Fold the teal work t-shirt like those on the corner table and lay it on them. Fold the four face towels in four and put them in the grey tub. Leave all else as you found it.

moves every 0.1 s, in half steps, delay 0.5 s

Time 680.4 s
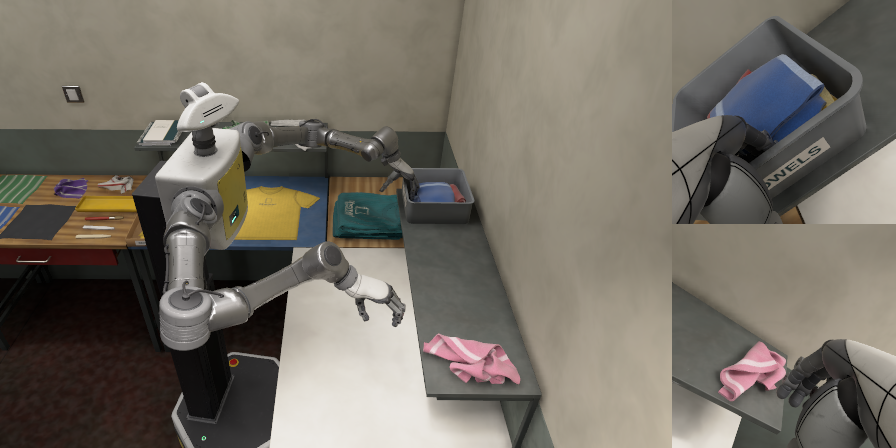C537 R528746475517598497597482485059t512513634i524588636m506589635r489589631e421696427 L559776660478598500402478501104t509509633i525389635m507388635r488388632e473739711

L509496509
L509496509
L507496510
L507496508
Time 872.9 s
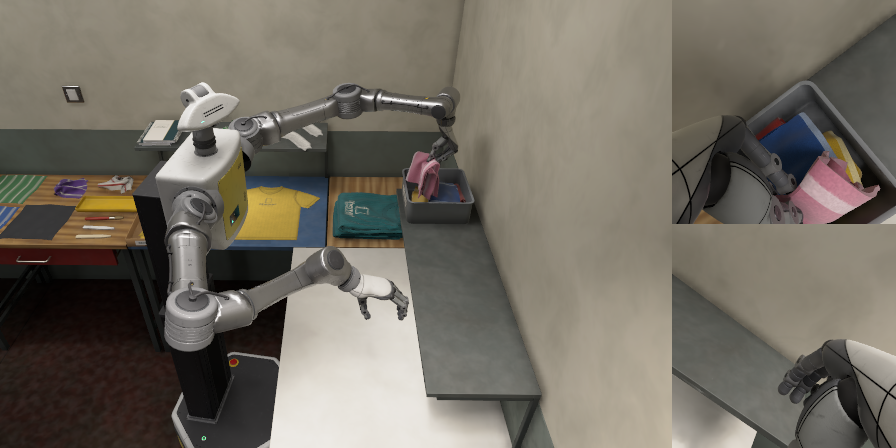C537 R530750481520598500598480500069t512508634i525594635m507594635r489594631e423697427 L588738656444583500417444501000t516464635i526447635m503449635r489451630e508688675

Lt505464484
Lt505464484
Lt505464484
Lt505464484
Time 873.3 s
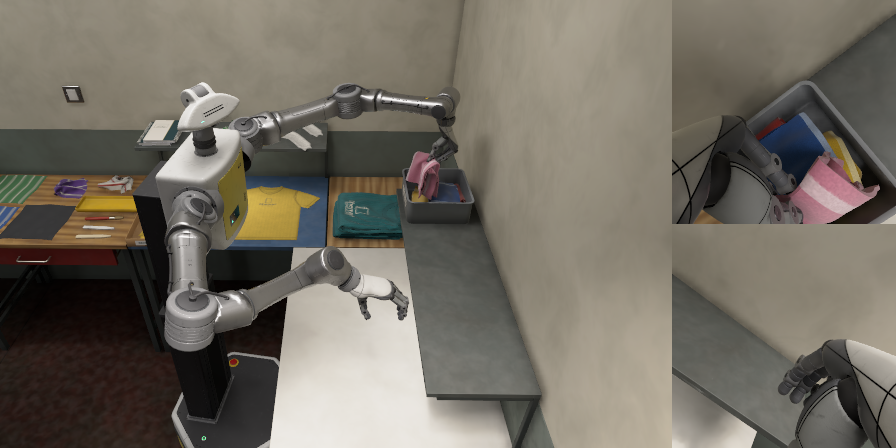C537 R530750481520598500598480500069t512508634i525594635m507594635r489594631e423697427 L588738656444583500417444501000t516464635i526447635m503449635r489451630e508688675

Lt505464484
Lt505464484
L492492501500500498500t505464484
L482482501502500494500t505464484
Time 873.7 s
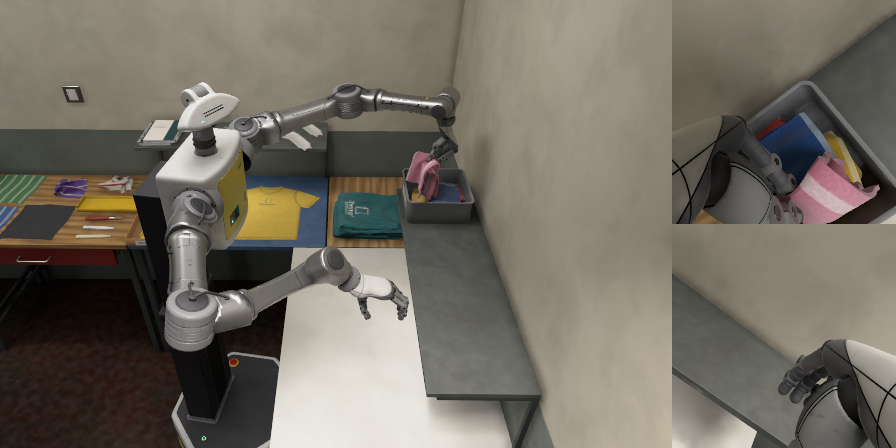C537 R530750481520598500598480500069t512508634i525594635m507594635r489594631e423697427 L588738656444583500417444501000t516464635i526447635m503449635r489451630e508688675

L474474502501500492500t505464484e480480531
L472472502499500492500t505464484
L474470502497500492500t505464484
L474472500499500492500t505464484
L472478500499500490500t505464484
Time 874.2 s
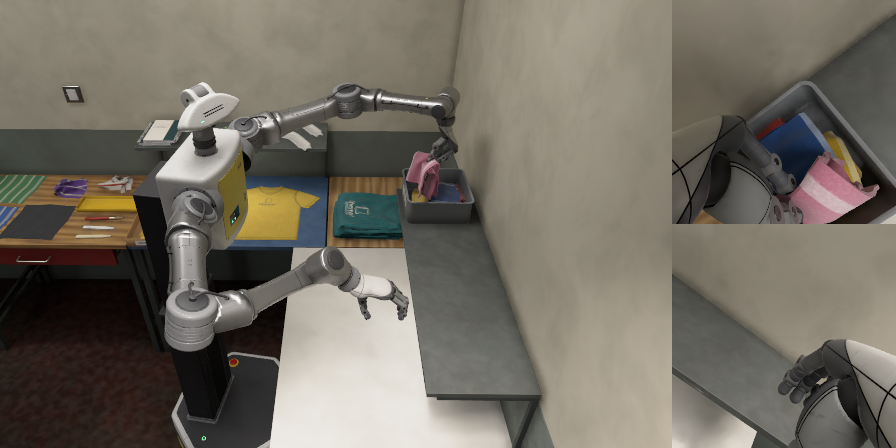C537 R530750481520598500598480500069t512508634i525594635m507594635r489594631e423697427 L588738656445583500417445501000t516464635i526447635m503449635r489451630e508687676

L462490501499500490500t504464484
L452498501499498492500t504464484
L448500502499498492500t504464484
L448498502499500492500t504464484
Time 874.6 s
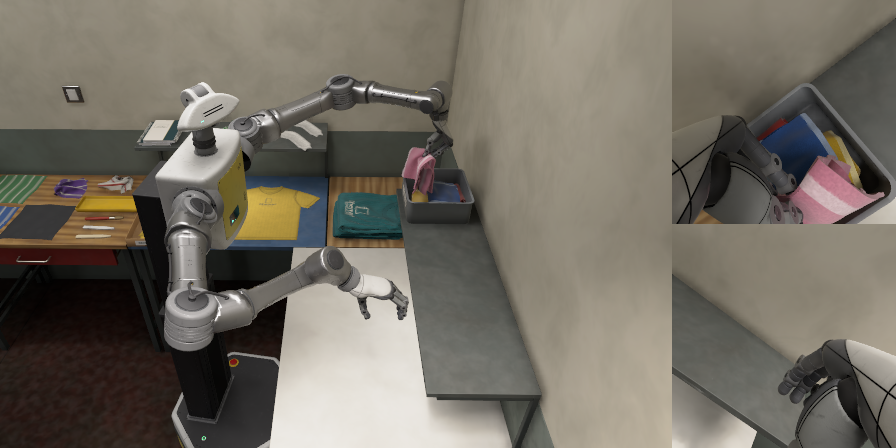C537 R530749481520598500598480500069t512508634i525594635m507594635r489594631e423697427 L583732656450587501413450501000t516464635i526447635m503449635r489451630e502683685

L450498500499500492500t504464484
L454506499498500494500t504464484
L458518499t504464484
L462526499t504464484
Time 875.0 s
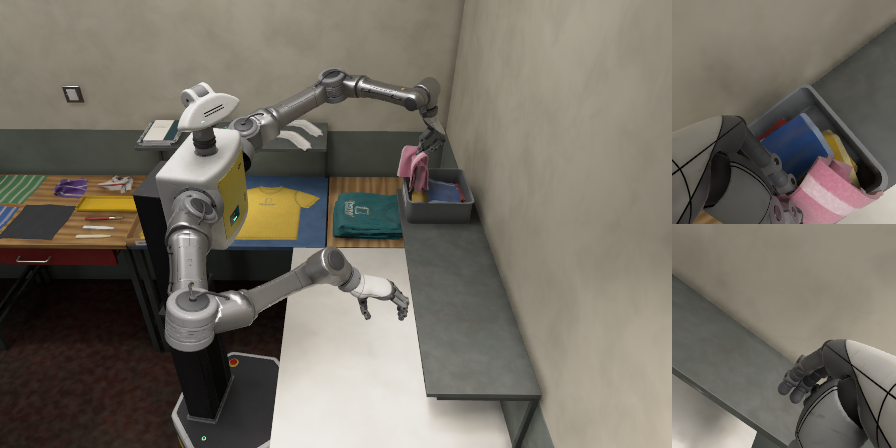C537 R530750481520598500598480500069t512508634i525594635m507594635r489594631e423697427 L576730656457590501410457501000t516463635i526447635m503449635r489451630e494681696

L464528501t504465484e485500513
L464528501t504465484
L462528501t504465484
L470530500500500502500t504465484
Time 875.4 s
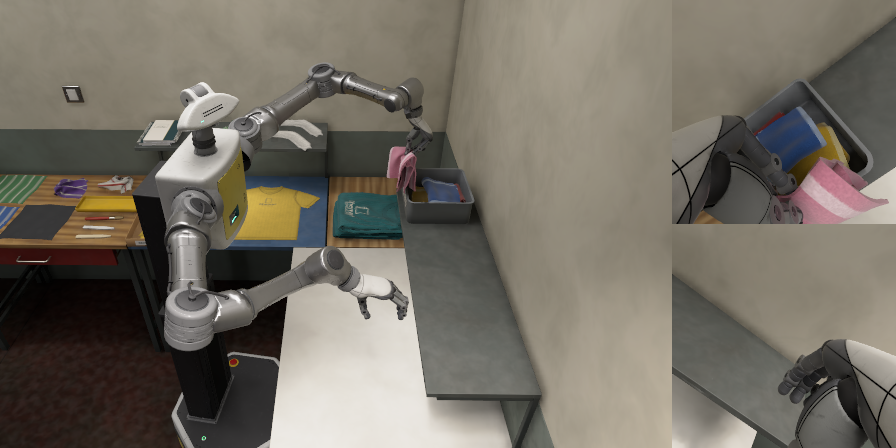C537 R530750481520598500598480500069t512508634i525594635m507594635r489594631e423697427 L566731656463593501407463501000t516463635i526447635m503449635r489451630e486680705

L486530501500500506500t504465484
L500534500499500508500t504465484
L504534500499500510500t504465484
L504534500501500510500t504465484
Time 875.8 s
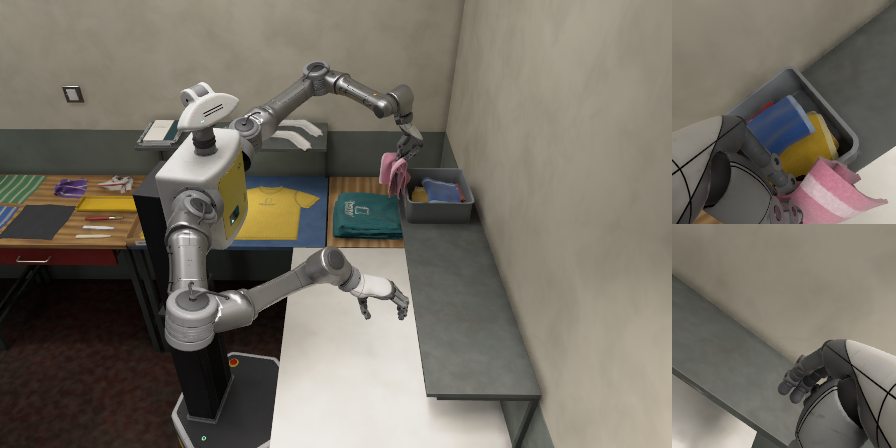C537 R530750481520598500598480500069t512508634i525594635m507594635r489594631e423697427 L559737656463593500407463501000t516463635i526447635m503449635r489451630e480680709

L502534500501500508500t504465484
L504526502500500506500t504464484
L510514501500500506500t504464484
L514508499500500506500t504464484
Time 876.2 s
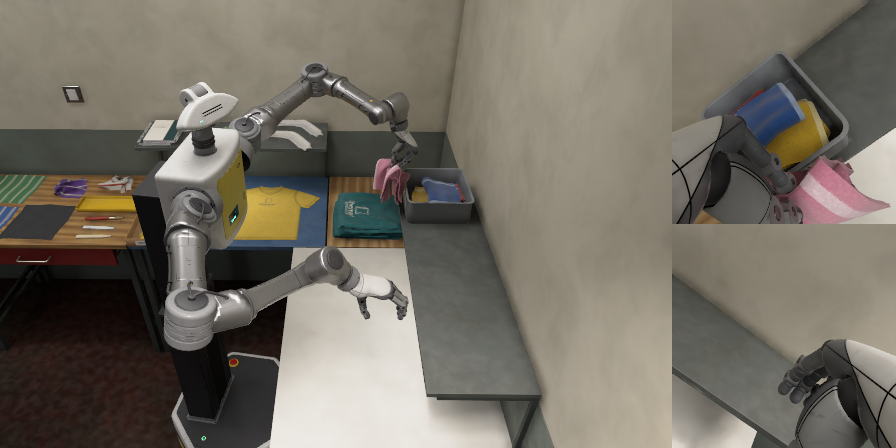C537 R530749481520598500598480500069t512508634i525594635m507594635r489594631e423697427 L555744656460592500409460501000t516463635i526447635m503449635r489451630e480683710

L518506499500500504500t504464484
L520506501500500504500t504464484
L518506501t504464484
L518504499500500504500t504464484
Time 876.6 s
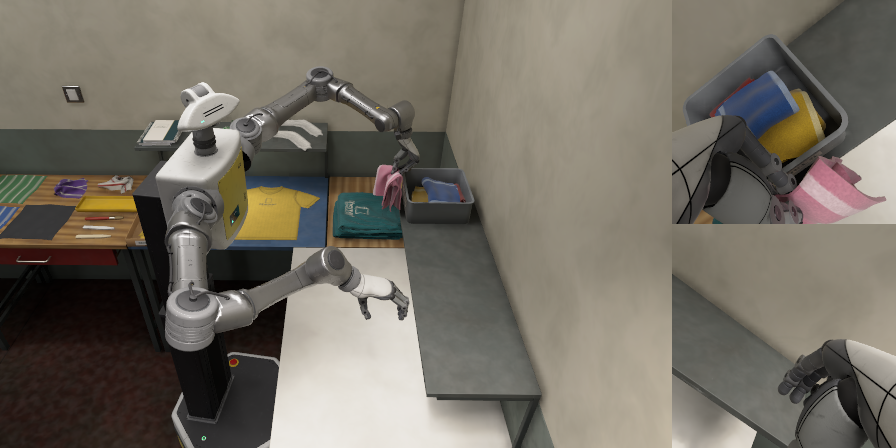C537 R530750481520598500598480500069t512508634i525594635m507594635r489594631e423697427 L557751656454589500411454501000t516463635i526447635m503449635r489451630e484686708

L516504501500500504500t504464484
L518504501500500504500t504464484
L518500501t504464484
L518498499t504464484
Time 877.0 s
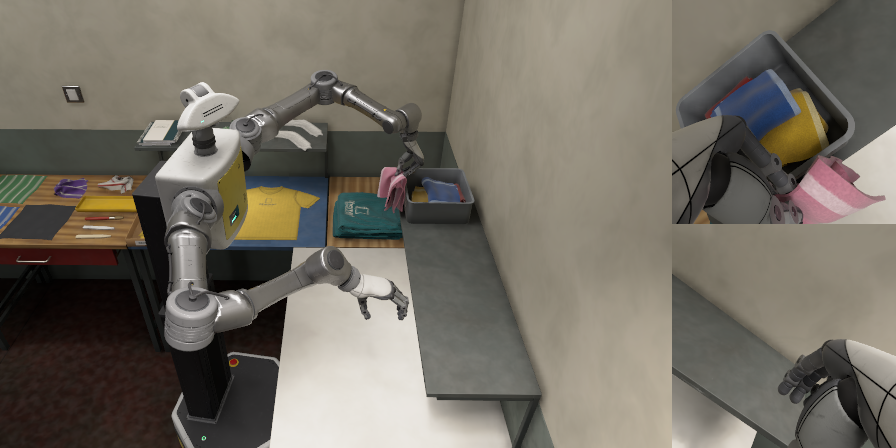C537 R530750481520598500598480500069t512508634i525594635m507594635r489594631e423697427 L561753656450587500413450501000t516463635i526447635m503449635r489451630e488688704

L518498501t504464484
L518498501t504464484e520500476
L518498501t504464484
L518496501t504464484
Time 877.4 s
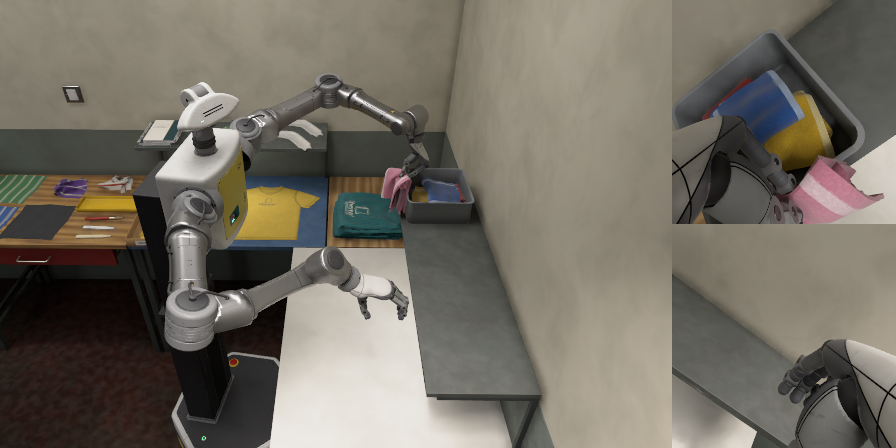C537 R530750481520598500598480500069t512508634i525594635m507594635r489594631e423697427 L565755656447585500415447501000t516463635i526447635m503449635r489451630e492689701

L518498501t504464484
L518498501t504464484
L518500501500500502500t504464484
L520500501t504464484
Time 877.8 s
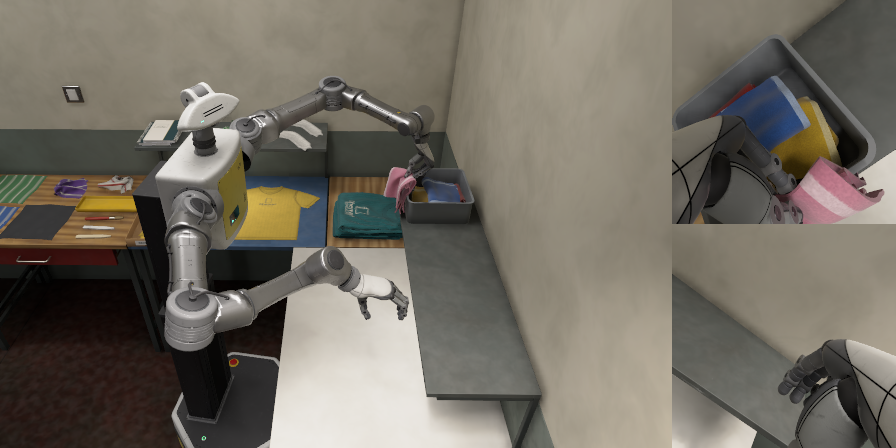C537 R530750481520598500598480500069t512508634i525594635m507594635r489594631e423697427 L570755656447585500415447501000t516463635i526447635m503449635r489451630e495690697

L520498501t504464484
L518498499t504464484
L516498501t504464484
L514498501t504464484
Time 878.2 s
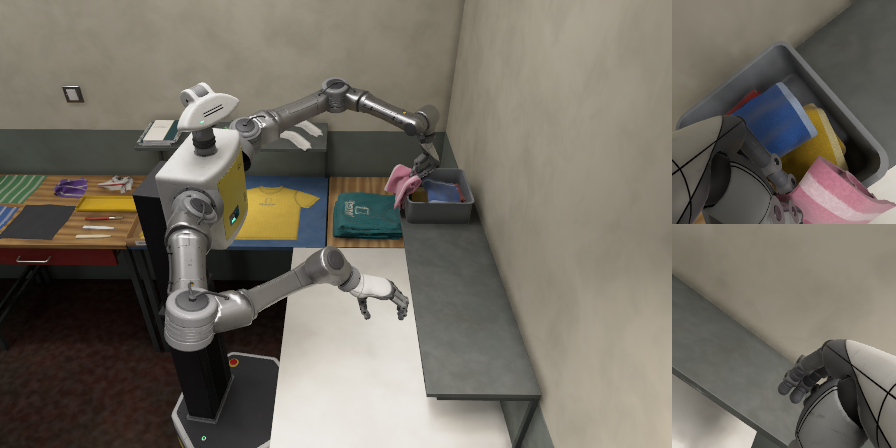C537 R530750481520598500598480500069t512508634i525594635m507594635r489594631e423697427 L574755656447585500415447501000t516463635i526447635m503449635r489451630e498691694

L506498502500500500500t504464484
Lt504464484
Lt504464484
Lt504464484
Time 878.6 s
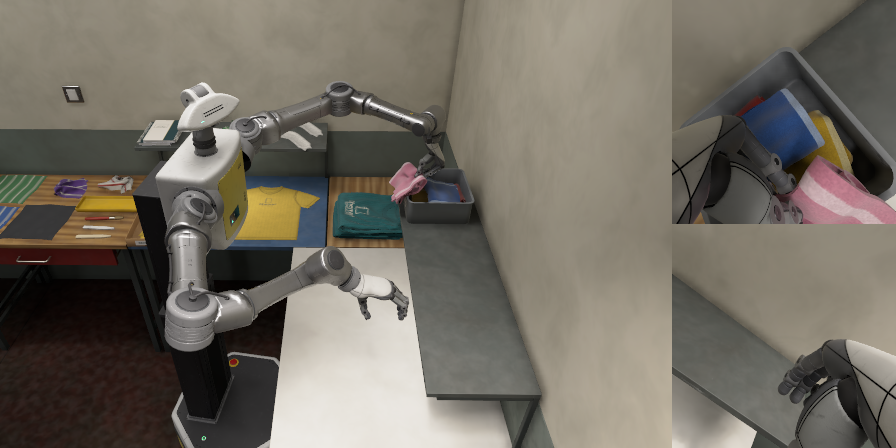C537 R530750481520598500598480500069t512508634i525594635m507594635r489594631e423697427 L579755656446584500416446501000t516463635i526447635m503449635r489451630e501692689

Lt504464484
Lt504464484
L500498500t504464484
Lt504464484
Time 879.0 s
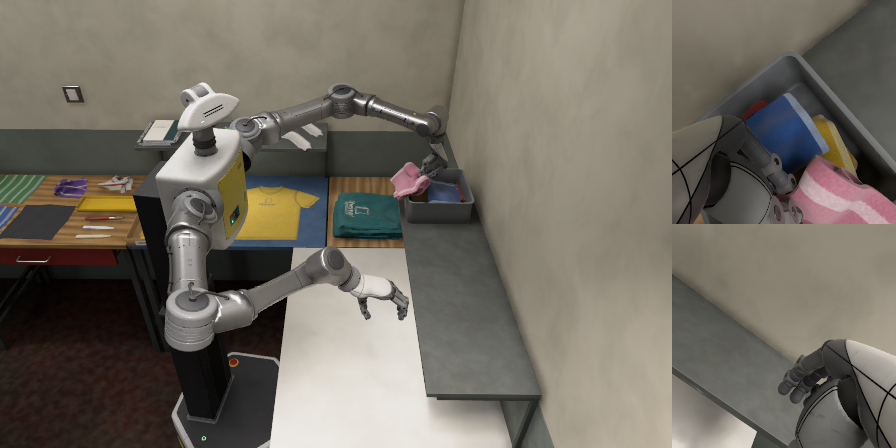C537 R530750481520598500598480500069t512508634i525594635m507594635r489594631e423697427 L582755656446584500416446501000t516463635i526447635m503449635r489451630e503693687

Lt504464484
Lt504464484
Lt504464484
Lt504464484
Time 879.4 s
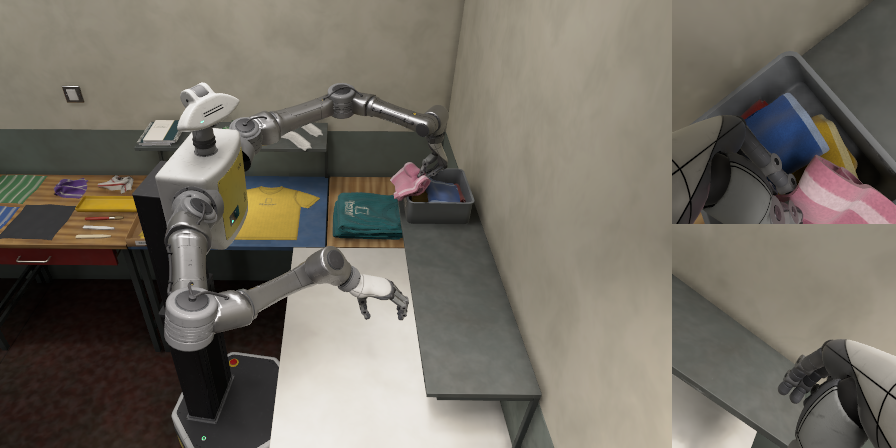C537 R530750481520598500598480500069t512508634i525594635m507594635r489594631e423697427 L581755656446584500416446501000t516463635i526447635m503449635r489451630e503693687

Lt504464484
Lt504464484
Lt504464484
L500496500t504464484
L508492501t504464484
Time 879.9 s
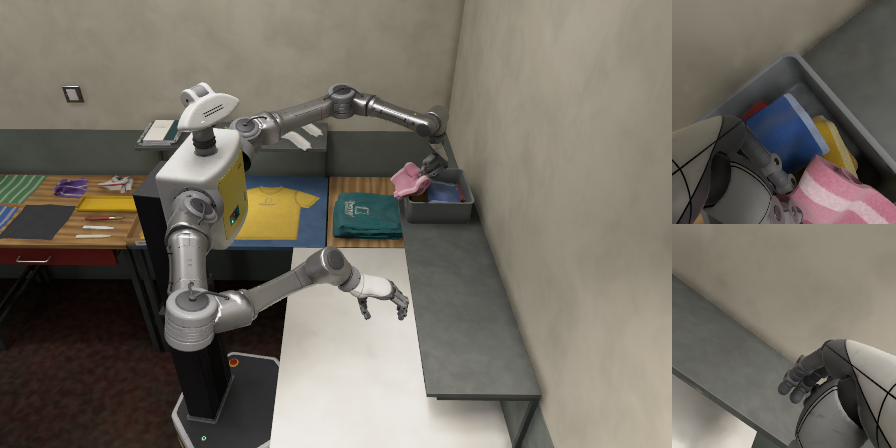C537 R530750481520598500598480500069t512508634i525594635m507594635r489594631e423697427 L582755656446584500416446501000t516463635i526447635m503449635r489451630e503693686

L516490501t504464484
L520490501500500498500t504464484
L520490499t504464484
L518488501502500498500t504464484
L518490501502500496500t504464484
L516492501t504464484
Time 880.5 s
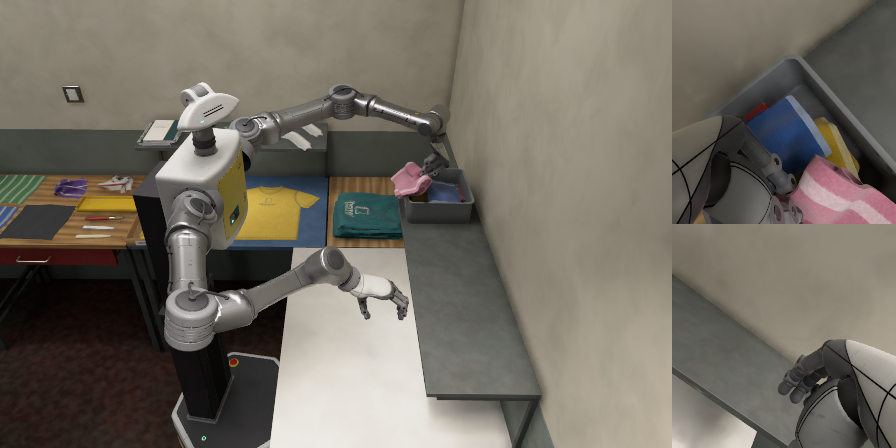C537 R530750481520598500598480500069t512508634i525594635m507594635r489594631e423697427 L583754656446584500416446501000t516463635i526447635m503449635r489451630e504693685

L516496501500500496500t504464484
L516498501500500494500t504464484
L514498501t504464484
L514498501502500496500t504464484
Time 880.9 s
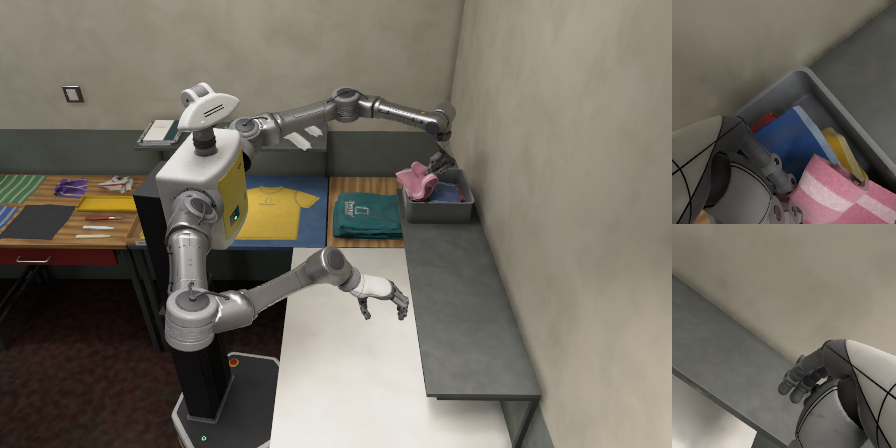C537 R530750481520598500598480500069t512508634i525594635m507594635r489594631e423697427 L589752656447585501415447501000t516463635i526447635m503449635r489451630e507693680

L516498501502500494500t504464484
L516498499500500494500t504464484
L512496499500500496500t504464484
Lt504464484
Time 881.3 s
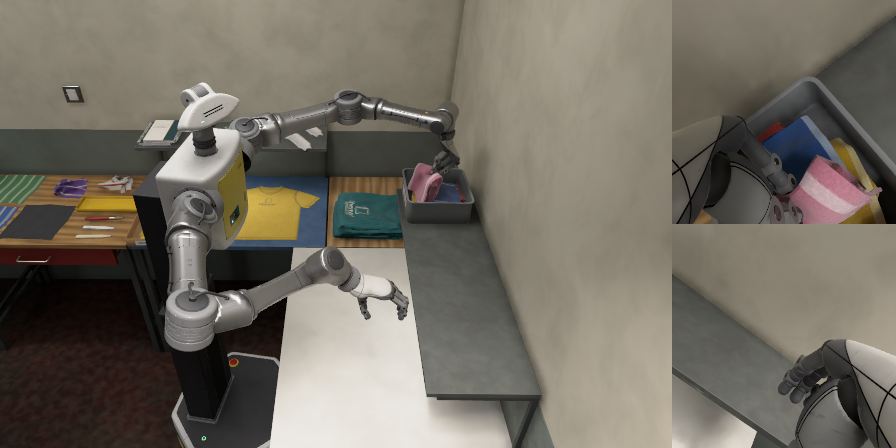C537 R530750481520598500598480500069t512508634i525594635m507594635r489594631e423697427 L593752656450586500414450501000t516463635i526447635m503449635r489451630e509694676

L496498500500500498500t504464484
Lt504465484
Lt504465484
Lt504464484
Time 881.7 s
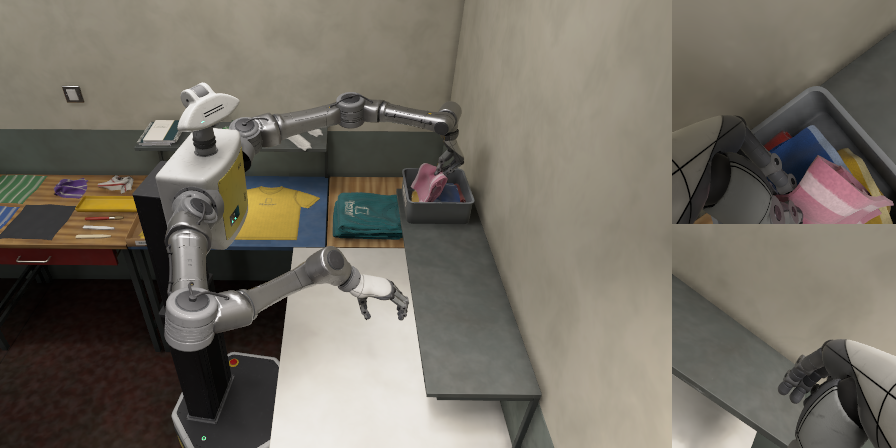C537 R530750481520598500598480500069t512508634i525594635m507594635r489594631e423697427 L597752656452588500412452501000t516463635i526447635m503449635r489451630e511695672

Lt504464484
Lt504464484
L498500500t504465484
L502504502t504465484
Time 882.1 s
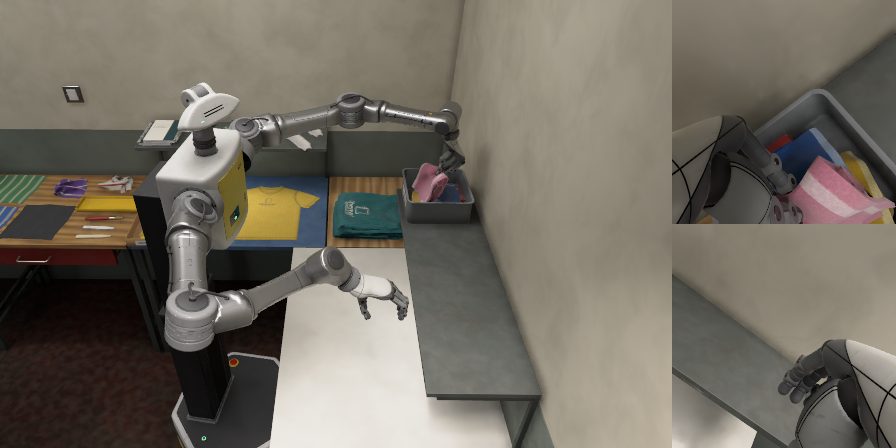C537 R530750481520598500598480500069t512508634i525594635m507594635r489594631e423697427 L598752656453588500412453501000t516463635i526447635m503449635r489451630e511695671

L504508500500500498500t504464484
L504510500t504464484
L504510502t504464484
L502510502500500498500t504465484
L502510500t504465484
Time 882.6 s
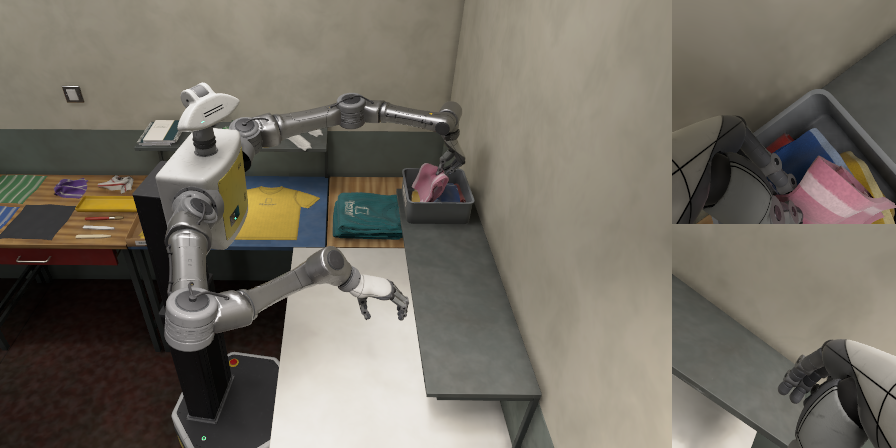C537 R530750481520598500598480500069t512508634i525594635m507594635r489594631e423697427 L598752656453588500412453501000t516463635i526447635m503449635r489451630e511695671

L502510502502500496500t504464484
L500510500t504464484
L500512502500500496500t504465484
L500512500500500496500t504465484
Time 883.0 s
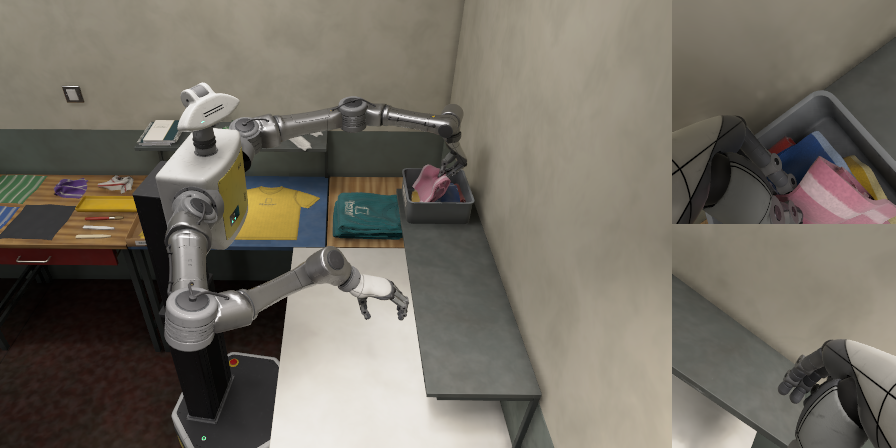C537 R530750481520598500598480500069t512508634i525594635m507594635r489594631e423697427 L601755656454589500411454501000t516463635i526447635m503449635r489451630e513697667

L500512500500500496500t504465484
L500510500500500496500t504465484
L498510500t504465484
L496508500500500498500t504465484
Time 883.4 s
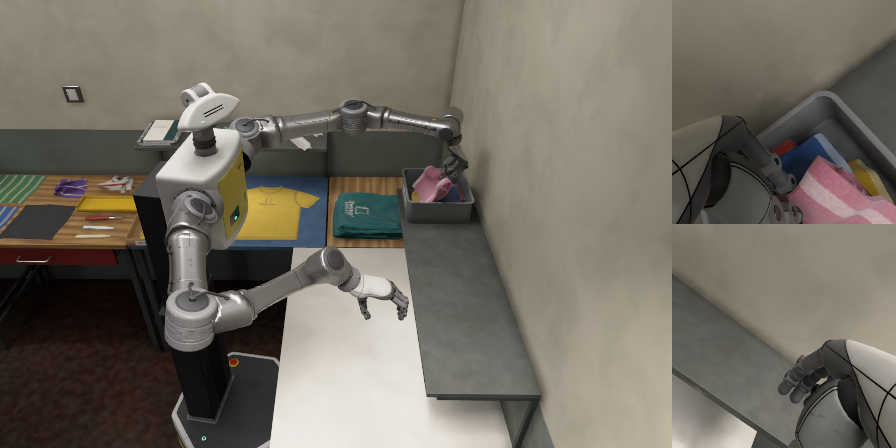C537 R530750481520598500598480500069t512508634i525594635m507594635r489594631e423697427 L602757656456590501410456501000t516463635i526447635m503449635r489451630e513698666

L496508500t504465484
L496510502500500498500t504465484
L496510500t504465484
L496508502500498498500t504465484e505502486
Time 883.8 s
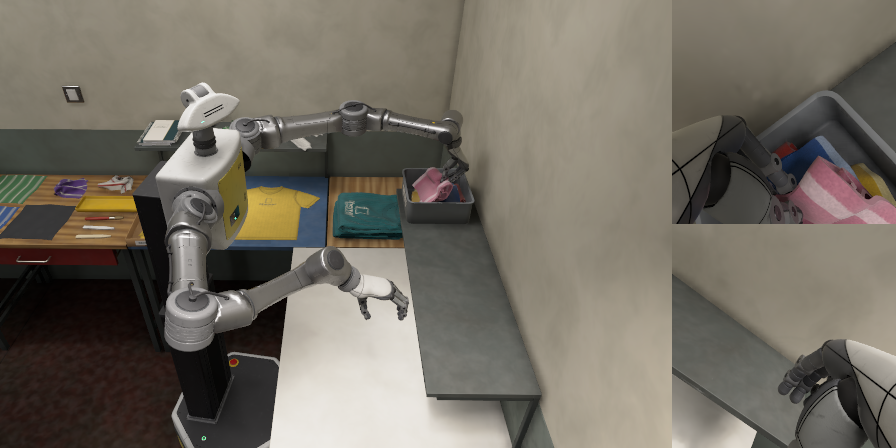C537 R530750481520598500598480500069t512508634i525594635m507594635r489594631e423697427 L604760656458591501409458501000t516463635i526447635m503449635r489451630e513700667

Lt504465484
L496498500500500498500t504465484
Lt504465484
Lt504465484
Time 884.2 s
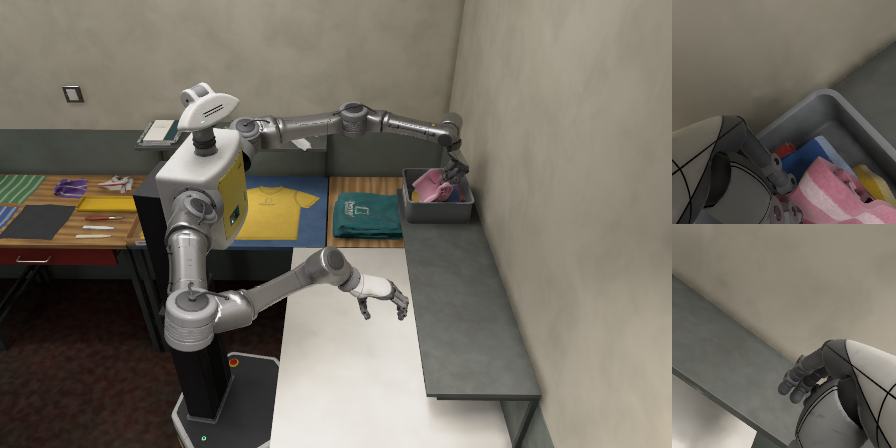C537 R530750481520598500598480500069t512508634i525594635m507594635r489594631e423697427 L604762656459591501409459501000t516463635i526447635m503449635r489451630e513701666

Lt504465484
Lt504465484
L492500503t504465484
Lt504465484
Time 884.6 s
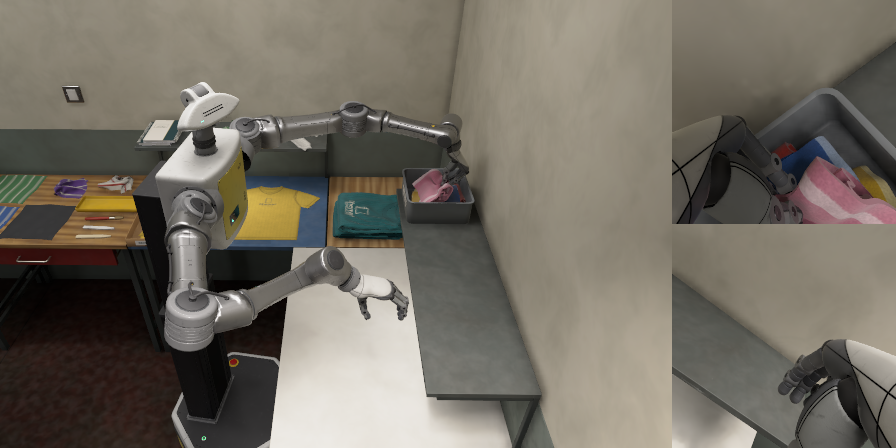C537 R530750481520598500598480500069t512508634i525594635m507594635r489594631e423697427 L604763656460591500409460501000t516463635i526447635m503449635r489451630e513701667

L492500501t504465484
Lt504465484
Lt504465484
Lt504465484
Lt504465484
Lt504465484
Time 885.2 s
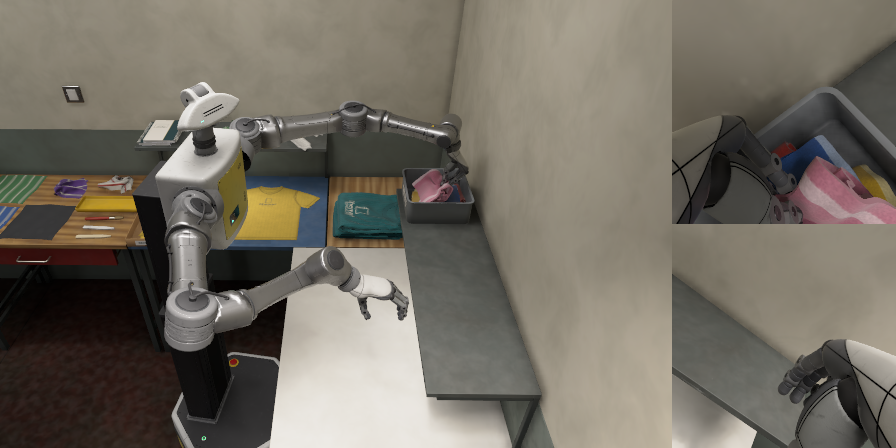C537 R530750481520598500598480500069t512508634i525594635m507594635r489594631e423697427 L604763656460591500409460501000t516463635i526447635m503449635r489451630e513701667

Lt504465484
Lt504465484
L496498502t503470487i495515493m503506496r500494502
L498500502t501487495i499498500m503494500r500485503
L500500500500500498500t499504499i499484501m503483500r500483501
L500500498500500496500t498510500i499484500m501485500r500483500
L500500500500500496500t498512500i498483499m501484499r500489499
L498500502500500494500t499508500i499493499m500492500
L498498500499500492500t500502500i499499499m500497500
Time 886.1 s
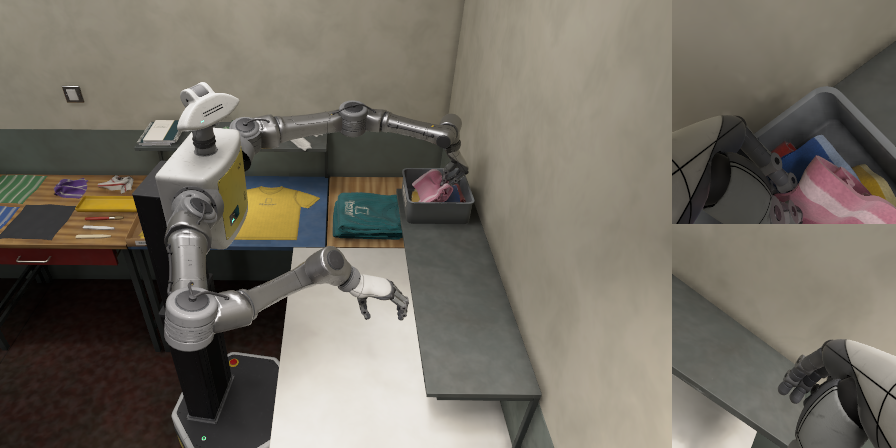C537 R530750481520598500598480500069t512508634i525594635m507594635r489594631e423697427 L604763656460591500409460501000t516463635i527446636m505447635r489447631e513701668

L498498500501500492500t500499500
L500496500499500492500i500501500m500499500
L498498500499500490500t500495500i500502500m501500500r500503500
L498498500499500490500t501491498i500504499m500501499r500504500
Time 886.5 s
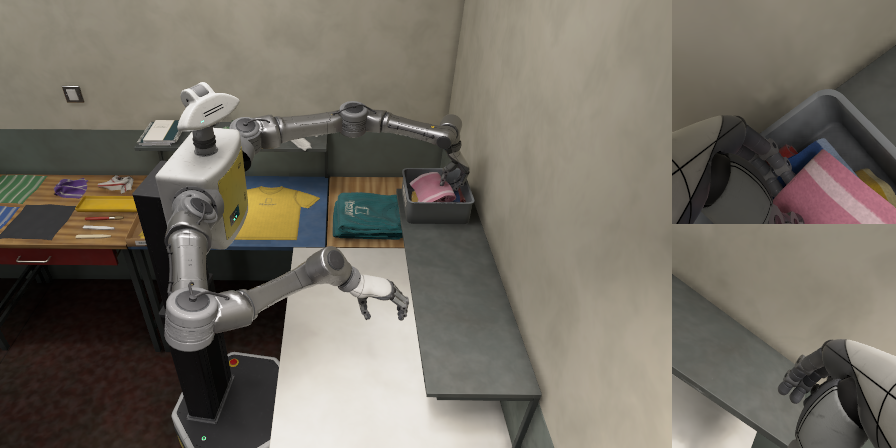C537 R530750481520598500598480500069t512508634i525594635m507594635r489594631e423697427 L605764656461592500408461501029t515472634i525425636m506428635r489428631e513701667

L498498500500500494500t500501500i500499500m500501500r500501500
Li500499501r500497500
Lt499505501i500498501r500497500
hold
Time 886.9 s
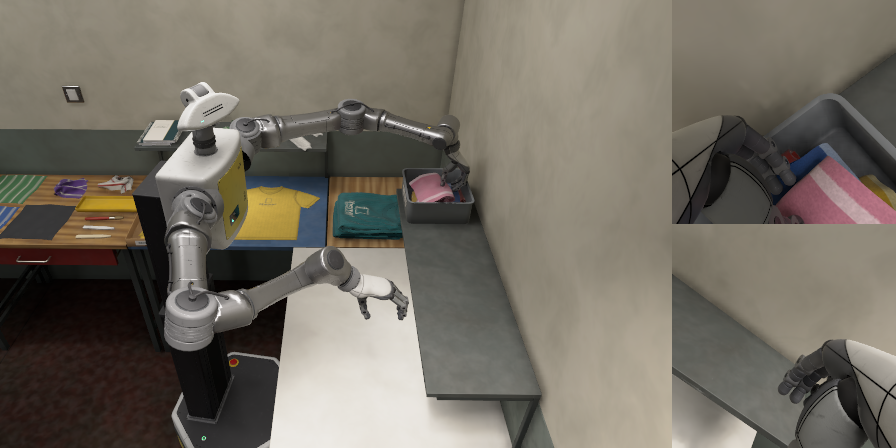C537 R530750481520598500598480500069t512508634i525594635m507594635r489594631e423697427 L606764655467594500406467501029t515472634i525427635m506426635r489427631e511701671

hold
hold
L492488503500500496500t500501500i500499499m500499500r500498500
L490476503t499505500i500495499m500495500r500495500
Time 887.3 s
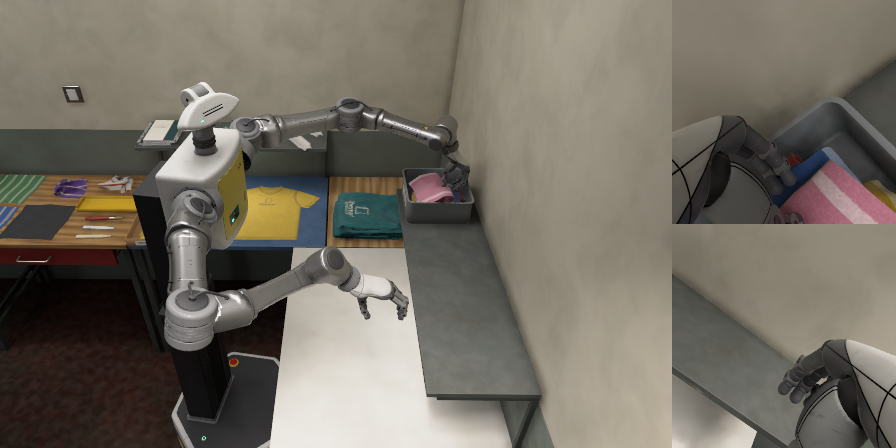C537 R530750481520598500598480500069t512508634i525594635m507594635r489594631e423697427 L607764655471596500404471501028t515471634i525427636m507427635r489428631e510701675

L490472503500500496500t499508500i500492500m500492500r500492500
L492472501500500494500t498510500i500490500m500490500r500490500
L492472501500500494500t498511500i500490500m500490500r500490500
L490470503500500496500t498511500i500489500m500490500r500489500
L482462505500500496500t499509500i500491500m500491500r500491500
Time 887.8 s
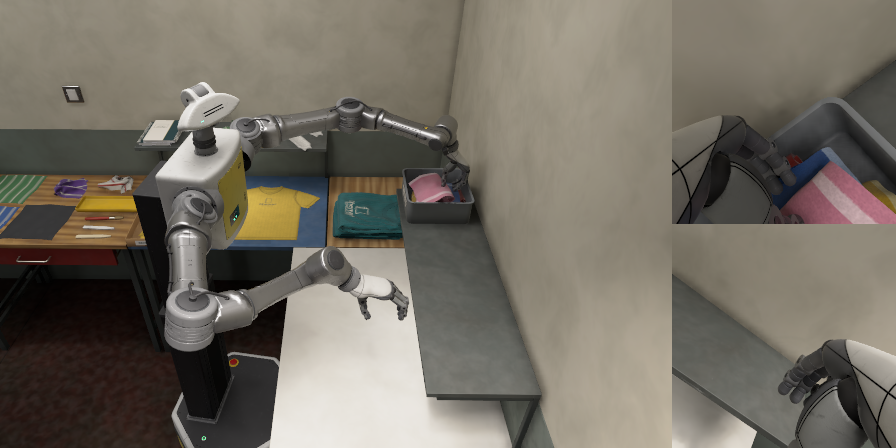C537 R530750481520598500598480500069t512508634i525594635m507594635r489594631e423697427 L607763655472596500404472501029t515472634i525427636m507427635r489426631e509700676

L471454508500500494500e478470532
L463452509500500494500
L461452511500500494500t500501500
L463450511500500494500
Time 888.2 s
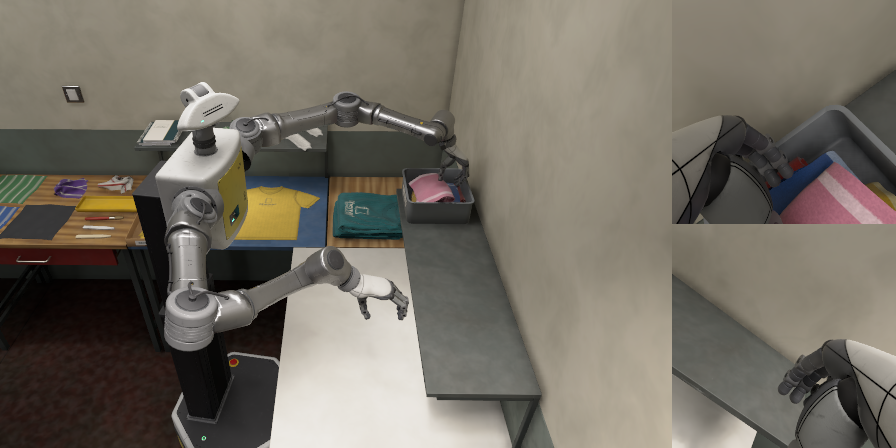C537 R530750481520598500598480500069t512508634i525594635m507594635r489594631e423697427 L606758656475597500403475501051t513483634i525416635m507415635r489415631e507697681

L465454509500500496500
L463466509498500498500
L461478509
L461482509
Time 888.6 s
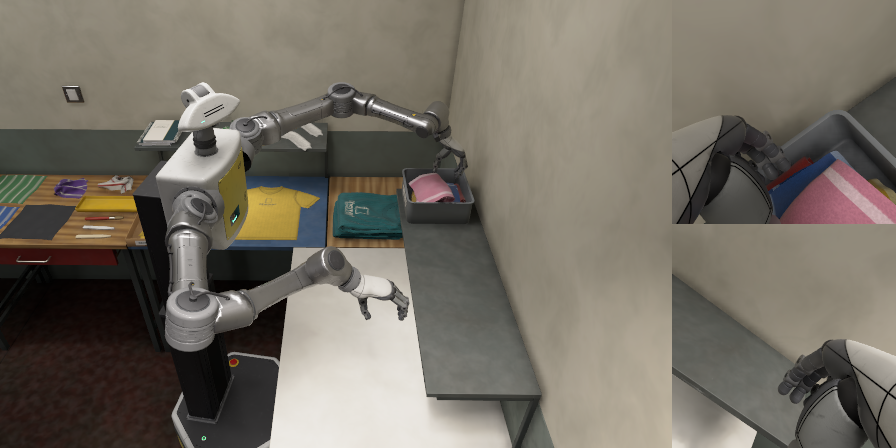C537 R530750481520598500598480500069t512508634i525594635m507594635r489594631e423697427 L601749657479598501402479501068t512491634i525407635m507407635r489406631e502691689

L461480509
L459480509
L459480509
L461482509
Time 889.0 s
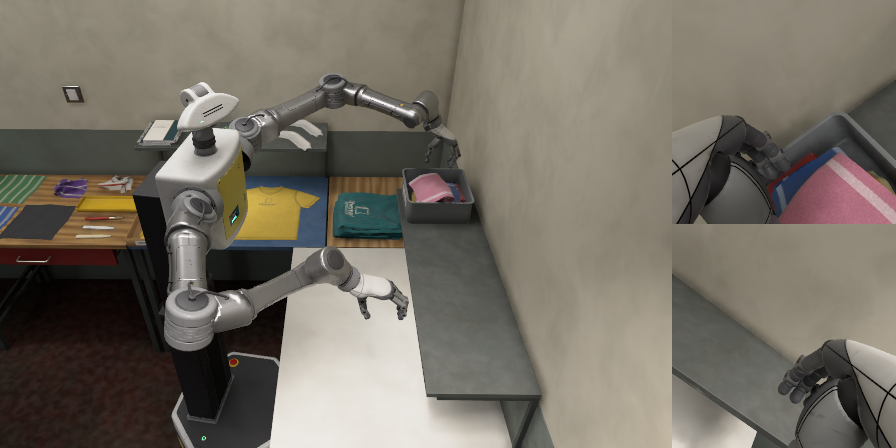C537 R530750481520598500598480500069t512508634i525594635m507594635r489594631e423697427 L594740659484599500401484501069t512492634i525407635m507406635r489406631e495687697

L463482509
L476488506
hold
hold
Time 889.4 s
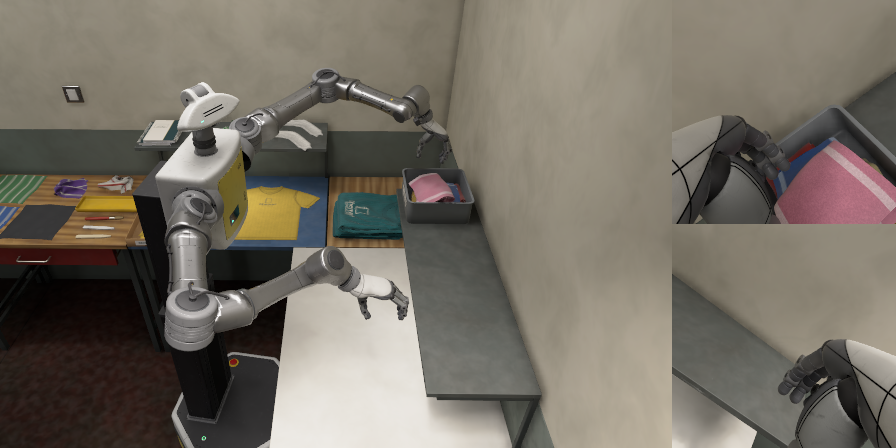C537 R530750481520598500598480500069t512508634i525594635m507594635r489594631e423697427 L585736661484599500401484501069t512492634i525407635m507406635r489406631e488684703

hold
hold
hold
hold
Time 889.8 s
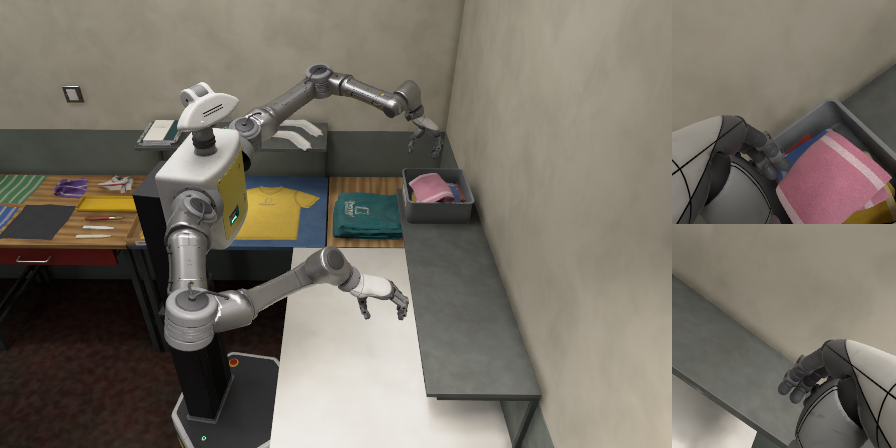C537 R530750481520598500598480500069t512508634i525594635m507594635r489594631e423697427 L579733663483599500401483501069t512492634i525407635m507406635r489406631e483682708

L496496500
hold
hold
hold
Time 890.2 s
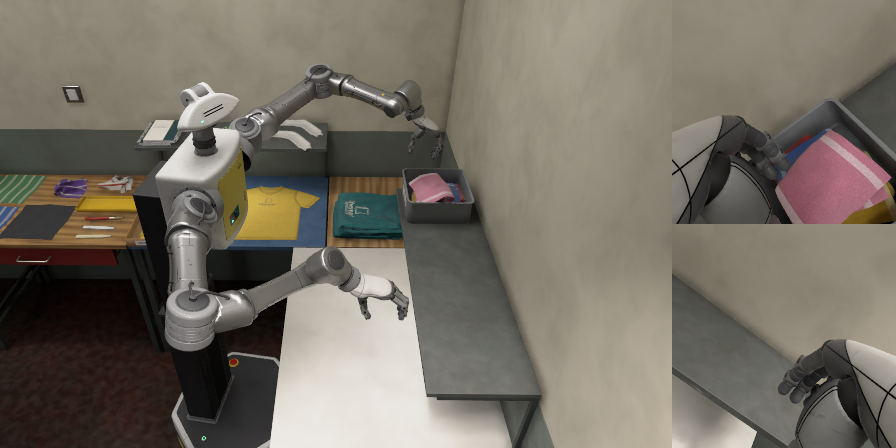C537 R530750481520598500598480500069t512508634i525594635m507594635r489594631e423697427 L579733663483599500401483501069t512492634i525407635m507406635r489406631e483682707

L502512504500496500500
L507526508500492502500e515506489
L509532509500492502500
L509532511500490502500
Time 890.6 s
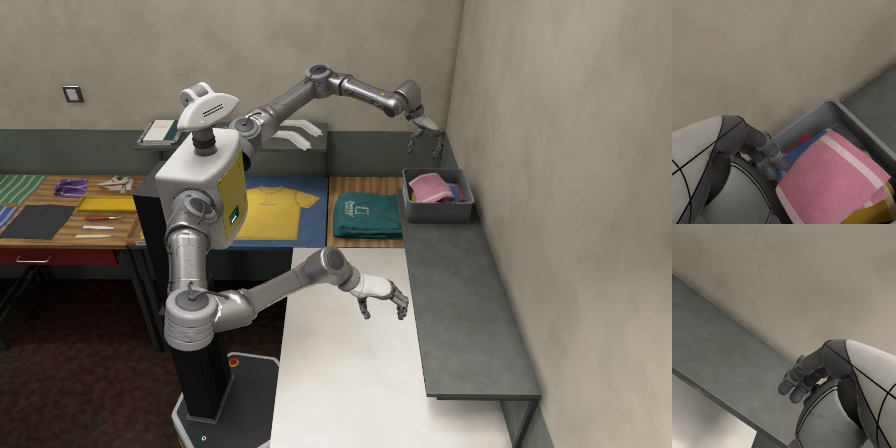C537 R530750481520598500598480500069t512508634i525594635m507594635r489594631e423697427 L579733663483599500401483501069t512492634i525407635m507406635r489406631e483682707

L507532512500490502500
L507530510500492500500
L507530510500492500500
L507532510500490500500
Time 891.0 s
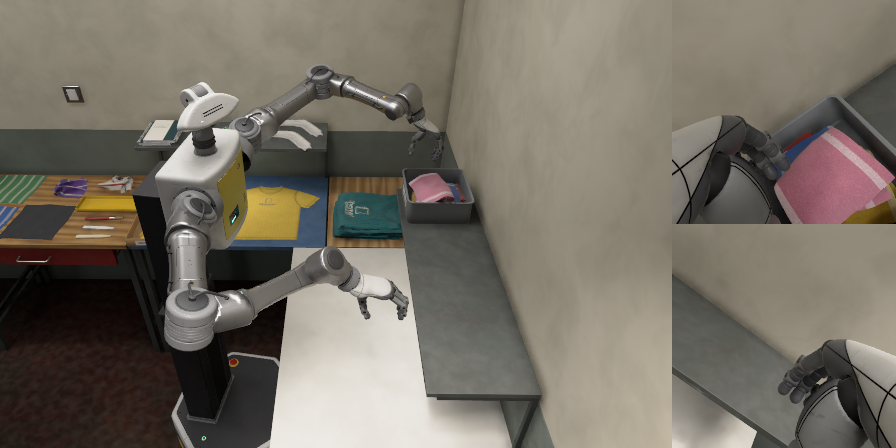C537 R530750481520598500598480500069t512508634i525594635m507594635r489594631e423697427 L580737664482598499402482497069t512492634i525407635m507406635r489406631e484683707

L507532510500490502500
L507530510500492502500
L502526506
L500520504
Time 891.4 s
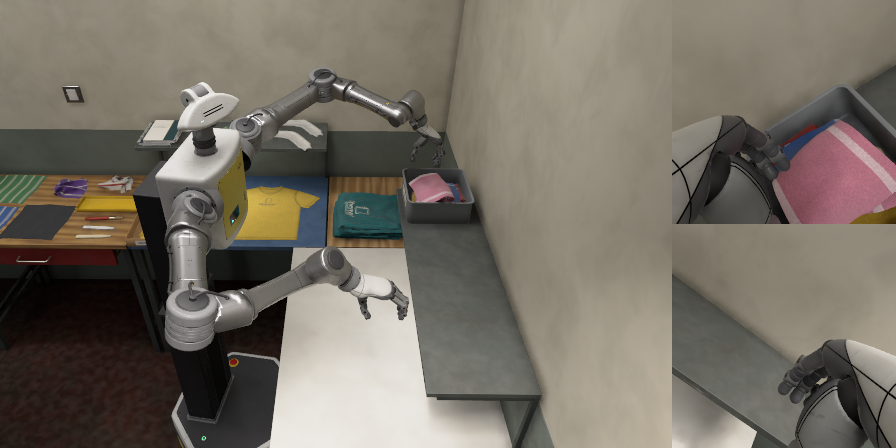C537 R530750481520598500598480500069t512508634i525594635m507594635r489594631e423697427 L582744666481598498402481491069t512492634i525407635m507406635r489406631e486685706

L498516502
L496516502
L496516500
L498516500500498500500
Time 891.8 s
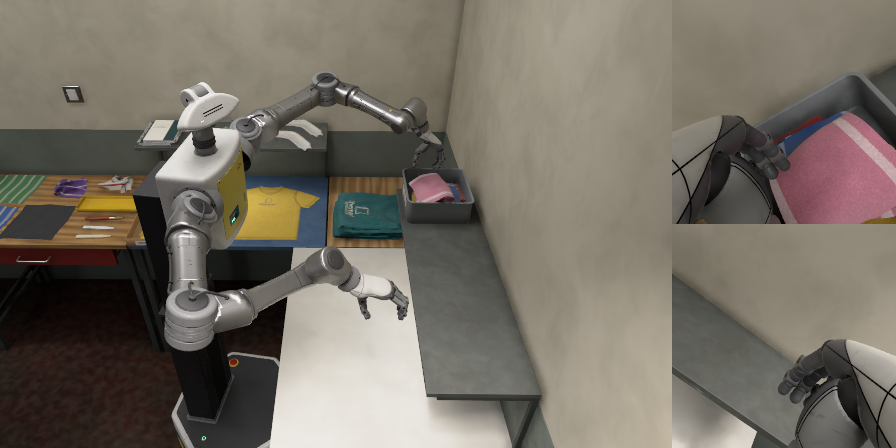C537 R530750481520598500598480500069t512508634i525594635m507594635r489594631e423697427 L584751668479598496403479485069t512492634i525407635m507406635r489406631e488689705

hold
L498502500
hold
hold
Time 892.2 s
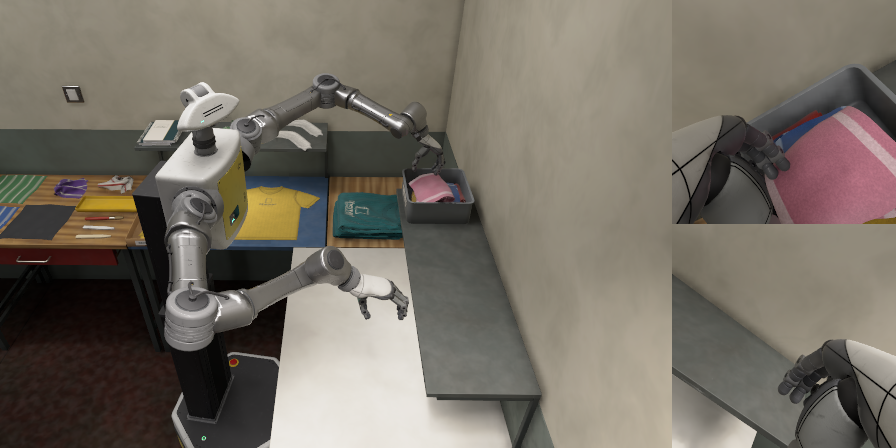C537 R530750481520598500598480500069t512508634i525594635m507594635r489594631e423697427 L584755668480598496403479485069t512492634i525407635m507406635r489406631e488691705

L498502500
L500508500
L500510500
L500510500
L498510500
